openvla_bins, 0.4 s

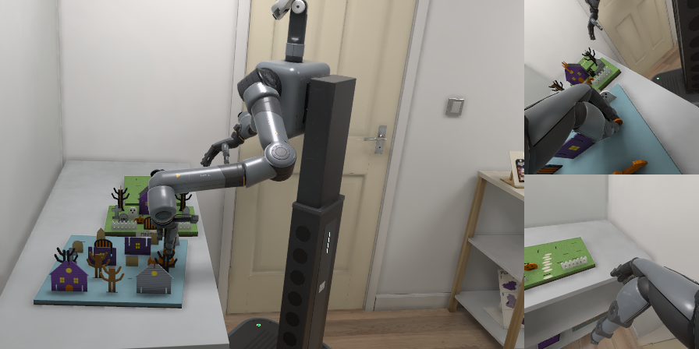R -200 -43 2242, -26 94 -21, -86 -13 49, 96, tips 17 -13 122, 29 106 123, 6 107 125, -18 107 121. L -275 222 1558, -10 93 35, 7 36 -93, 0, tips 17 -39 123, 24 -53 125, 6 -53 124, -13 -41 64. Base. Camera 764, 9 -94 -32

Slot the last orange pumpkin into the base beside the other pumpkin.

128 128 128 128 128 128 255 128 128 128 128 128 128 128 128 128 128 128 128 128 118 126 128 128 128 0 128 128 128 128 129 128 128 128 128 128 128 124 128 128 128
